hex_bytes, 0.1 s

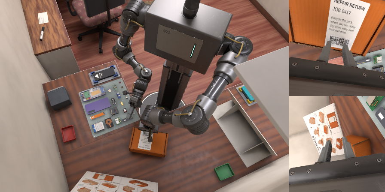R -57 1228 488, -35 31 -88, 12 95 29, 29. L 61 1265 406, 0 100 0, -98 0 18, 30. Base. Camera 1352, 3 89 46, 100 -3 0

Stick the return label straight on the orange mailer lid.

8457A27F38008008008AE81670975F7CF80A8008AF800800800
